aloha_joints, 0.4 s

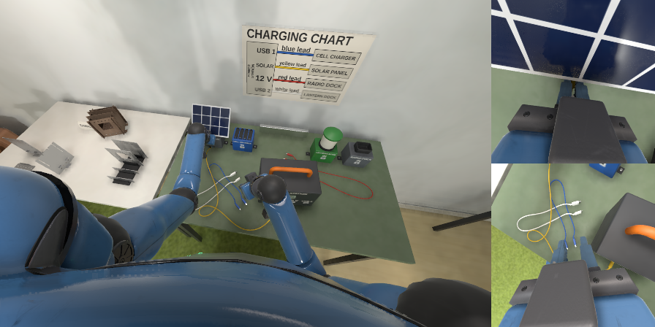R joints -41 -1 131 0 -98 -1, 396 56 203, 40 35 -85, 66 -75 1, 28. L joints 10 25 68 4 -70 -10, 673 303 51, 41 0 -91, 0 -100 0, 10. Torso joints 770. Base. Camera 99 12 829, 53 9 -84, 17 -99 0
[0.172, 0.444, 1.195, 0.076, -1.220, -0.180, 0.11, -0.711, -0.021, 2.284, 0.000, -1.702, -0.011, 0.30, 0.770, 0.000, 0.000, 0.000]

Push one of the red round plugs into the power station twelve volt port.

[0.170, 0.448, 1.187, 0.075, -1.207, -0.179, 0.30, -0.707, -0.021, 2.284, 0.002, -1.702, -0.013, 0.30, 0.770, 0.000, 0.000, 0.000]
